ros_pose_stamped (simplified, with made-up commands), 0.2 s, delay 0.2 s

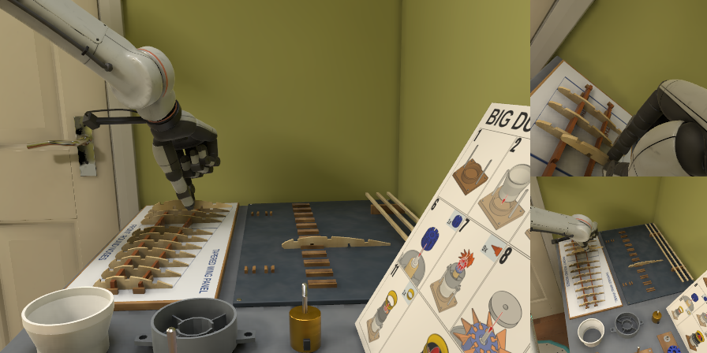R 525 317 64, 18 8 -98, 25 96 13, 0, tips 21 55 176, 24 75 178, 9 64 90, -14 61 80, -31 59 72. Base. Camera 535 -631 288, 15 97 -19, 99 -16 -3
pose: {position: {x: 0.5245, y: 0.3175, z: 0.0644}, orientation: {x: 0.134, y: 0.986, z: 0.054, w: 0.086}}
gripper: {position: 0.0000}
thumb: {thumb_x: 0.0215, thumb_y: 0.0545, thumb_z: 0.1763}
index: {index_x: 0.0236, index_y: 0.0752, index_z: 0.1784}
middle: {middle_x: 0.0091, middle_y: 0.0638, middle_z: 0.0900}
ring: {ring_x: -0.0140, ring_y: 0.0612, ring_z: 0.0799}
little: {little_x: -0.0313, little_y: 0.0595, little_z: 0.0724}
base: {forward: 0.0000, left: 0.0000, turn_left: 0.000}

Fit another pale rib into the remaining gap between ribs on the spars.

pose: {position: {x: 0.4918, y: 0.3060, z: 0.0493}, orientation: {x: 0.132, y: 0.987, z: 0.050, w: 0.078}}
gripper: {position: 0.0002}
thumb: {thumb_x: 0.0225, thumb_y: 0.0615, thumb_z: 0.1744}
index: {index_x: 0.0247, index_y: 0.0676, index_z: 0.1754}
middle: {middle_x: 0.0090, middle_y: 0.0641, middle_z: 0.0901}
ring: {ring_x: -0.0142, ring_y: 0.0615, ring_z: 0.0798}
little: {little_x: -0.0304, little_y: 0.0586, little_z: 0.0730}
base: {forward: 0.0001, left: 0.0000, turn_left: 0.000}
